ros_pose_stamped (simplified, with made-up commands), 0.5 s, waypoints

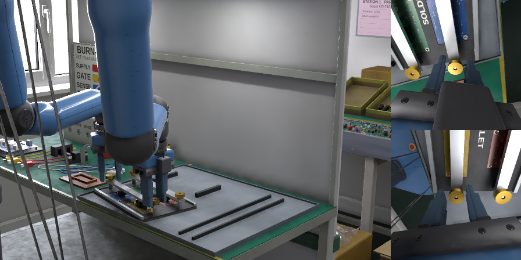R 393 50 55, 0 -1 -100, 100 1 0, 35. L 435 279 53, 0 -1 -100, -87 50 0, 35. Base. Camera -534 -978 572, 70 67 -24, 69 -72 0
right_pose: {position: {x: 0.3932, y: 0.0497, z: 0.0552}, orientation: {x: 0.704, y: 0.710, z: -0.001, w: 0.002}}
right_gripper: {position: 0.0353}
left_pose: {position: {x: 0.4355, y: 0.2794, z: 0.0535}, orientation: {x: 0.500, y: -0.866, z: 0.002, w: 0.002}}
left_gripper: {position: 0.0353}
base: {forward: 0.0000, left: 0.0000, turn_left: 0.000}

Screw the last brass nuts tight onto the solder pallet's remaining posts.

right_pose: {position: {x: 0.3906, y: 0.0408, z: 0.0902}, orientation: {x: 0.709, y: 0.702, z: 0.065, w: 0.009}}
left_pose: {position: {x: 0.4347, y: 0.2883, z: 0.0898}, orientation: {x: 0.511, y: -0.857, z: 0.019, w: -0.061}}
base: {forward: 0.0000, left: 0.0001, turn_left: 0.000}
